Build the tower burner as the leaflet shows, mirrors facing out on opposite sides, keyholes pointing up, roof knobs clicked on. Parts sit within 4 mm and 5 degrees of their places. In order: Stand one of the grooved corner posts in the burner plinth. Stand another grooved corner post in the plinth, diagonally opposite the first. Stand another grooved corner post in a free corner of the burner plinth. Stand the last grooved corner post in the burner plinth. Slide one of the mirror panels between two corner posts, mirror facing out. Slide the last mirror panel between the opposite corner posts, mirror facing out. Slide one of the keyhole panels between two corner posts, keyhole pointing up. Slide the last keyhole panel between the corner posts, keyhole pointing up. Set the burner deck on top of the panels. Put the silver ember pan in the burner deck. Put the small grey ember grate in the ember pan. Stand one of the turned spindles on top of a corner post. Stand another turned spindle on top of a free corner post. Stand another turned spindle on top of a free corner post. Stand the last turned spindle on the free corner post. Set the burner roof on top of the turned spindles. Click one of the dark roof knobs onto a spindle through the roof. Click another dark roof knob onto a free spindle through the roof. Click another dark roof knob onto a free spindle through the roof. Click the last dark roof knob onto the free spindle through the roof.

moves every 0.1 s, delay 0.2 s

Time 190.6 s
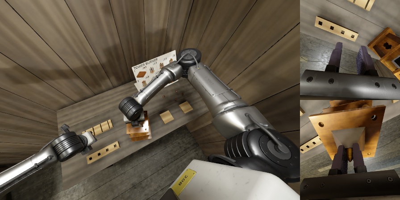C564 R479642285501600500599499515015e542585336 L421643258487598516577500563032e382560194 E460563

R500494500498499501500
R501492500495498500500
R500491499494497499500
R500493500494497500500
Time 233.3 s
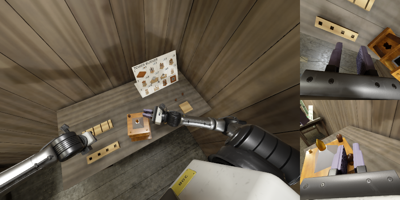C564 R488647299402503521521501598016e614643276 L421643259487598516577500563032e382560194 E460563

hold
hold
hold
hold
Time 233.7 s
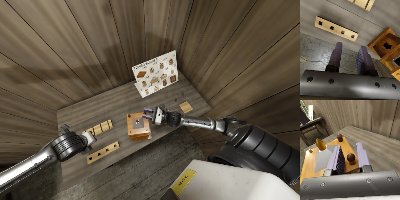C564 R488647299402503521521501598031e614643276 L421643258487598516577500563032e382560194 E460563

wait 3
Re500501497
Re499503494
R500500500e499504492
Re499504492
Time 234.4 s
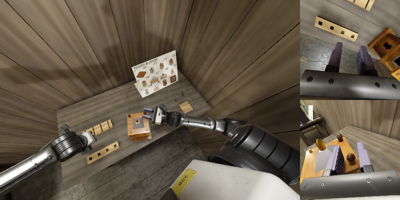C563 R491648299402503521521501598031e617644275 L424644258487598516577500563032e386561193 E460563

Re499504492
Re499504492
Re498504492
Re498504491
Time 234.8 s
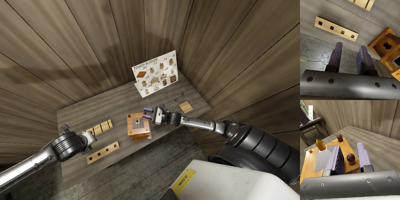C563 R491648299402503521521501598031e616645272 L424644258487598516577500563032e386561193 E460563

Re498504490
Re498505490
Re497506488
Re496506486
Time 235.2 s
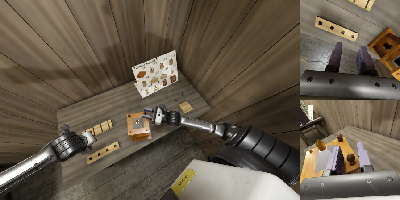C563 R491648299402503521521501598031e615647268 L424644258487598516577500563032e386561193 E460563

Re495507484
Re493508481
Re490510476
Re486512470
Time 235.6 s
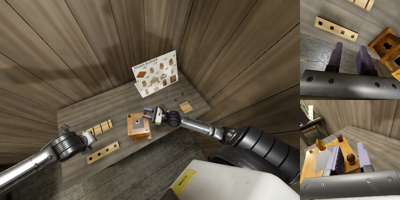C563 R491648299402503521521501598031e614650262 L424644258487598516577500563032e386561193 E460563

Re483513467
hold
hold
Re498501496
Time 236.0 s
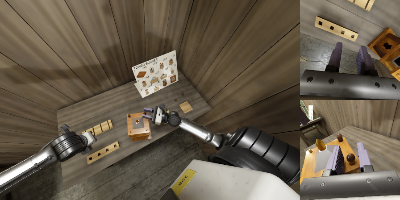C563 R491648299402503521521501598031e608654250 L424644258487598516577500563032e386561193 E460563

hold
hold
R506496499
R514493499
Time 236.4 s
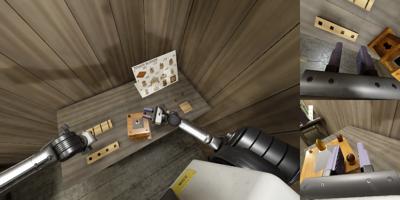C563 R491648299402503521521501598031e607655248 L424644258487598516577500563032e386561193 E460563

R522495503501499498500
R528500510502497497500
R532508518504494494500e543465544
R533515523507491490503e537464542
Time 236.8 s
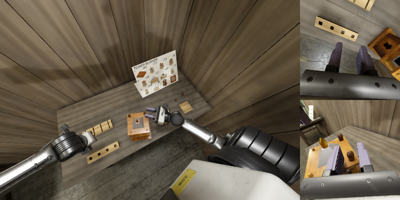C564 R493645299402504521521501598031e609651250 L421643258487598516577500563032e382560194 E460563

R528516522509489488500e524472531
R523515519509489488506e515479524
R521516518508489488500e511483521
R522517519508488488500e508484521
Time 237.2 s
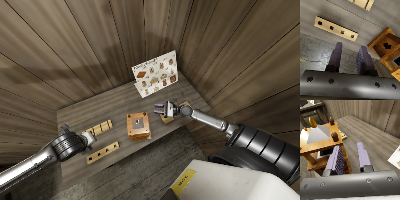C563 R510651307402516509508489599034e628638265 L424644258487598516577500563032e385561193 E460563

R522517520509488488500e507483522
R522517520509489488504e505483522
R521517519509489487500
R522517519509488487503
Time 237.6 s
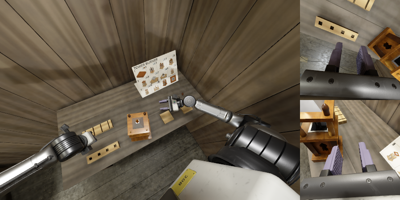C563 R518657314405530497490479597037e632631275 L424644258487598516577500563032e386561193 E460563

R522517520509488487500
R522517520508489488500
R522518520508489488500
R522517520509489487504
